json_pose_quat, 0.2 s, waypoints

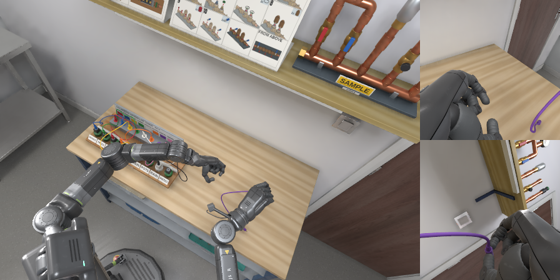R 666 -214 1234, 82 -27 -50, 57 32 76, 2, tips 17 34 106, 18 57 108, 7 45 62, -10 43 56, -22 42 51. L 626 -17 1083, -3 -68 -73, -100 4 0, 13, tips 17 -27 106, 17 -66 108, 6 -44 74, -10 -40 66, -21 -39 60. Base. Camera 236 -264 2035, 43 36 -83, 75 -66 10
{"right": {"position": [0.666, -0.214, 1.234], "rotation": [0.465, 0.554, 0.667, 0.180], "gripper": 0.002, "thumb": [0.017, 0.034, 0.106], "index": [0.018, 0.057, 0.108], "middle": [0.007, 0.045, 0.062], "ring": [-0.010, 0.043, 0.056], "little": [-0.022, 0.042, 0.051]}, "left": {"position": [0.626, -0.017, 1.083], "rotation": [0.266, 0.643, -0.672, 0.253], "gripper": 0.013, "thumb": [0.017, -0.027, 0.106], "index": [0.017, -0.066, 0.108], "middle": [0.006, -0.044, 0.074], "ring": [-0.010, -0.040, 0.066], "little": [-0.021, -0.039, 0.060]}, "base": [0.000, 0.000, 0.000]}

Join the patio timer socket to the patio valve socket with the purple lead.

{"right": {"position": [0.668, -0.214, 1.278], "rotation": [0.459, 0.540, 0.659, 0.253], "gripper": 0.000, "thumb": [0.018, 0.040, 0.104], "index": [0.019, 0.051, 0.105], "ring": [-0.010, 0.044, 0.055]}, "left": {"position": [0.627, -0.017, 1.082], "index": [0.017, -0.067, 0.108], "middle": [0.006, -0.044, 0.075], "little": [-0.021, -0.039, 0.059]}}
